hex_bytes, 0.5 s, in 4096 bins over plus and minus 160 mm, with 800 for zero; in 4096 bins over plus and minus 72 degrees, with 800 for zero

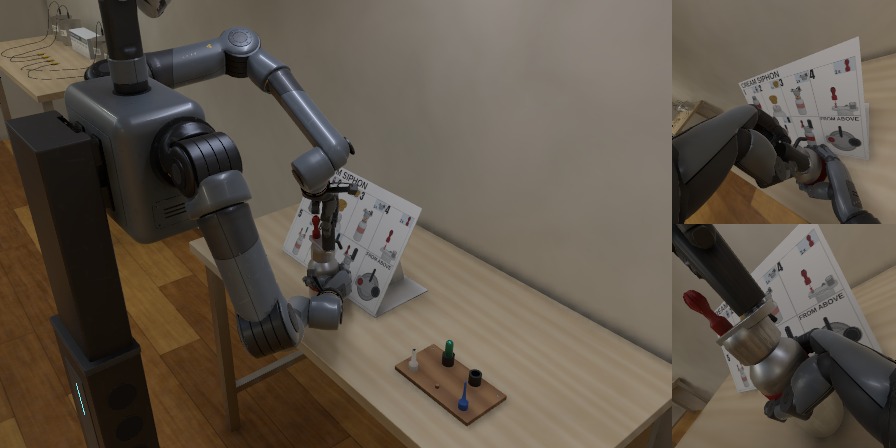R -49 919 1376, -53 29 80, 84 1 55, 65, tips 17 7 123, 27 87 124, 6 89 124, -17 91 121. L -27 756 1336, 0 100 -1, -14 -1 -99, 23, tips 17 -28 123, 25 -68 124, 6 -67 124, -14 -43 56. Base. Camera 1010, -1 49 87, 100 1 0

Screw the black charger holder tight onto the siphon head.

8008008008008008007BA80080080080080080080080080080080080080880F7F87F5800E2CE99800800800800800800800800800800800800800800800
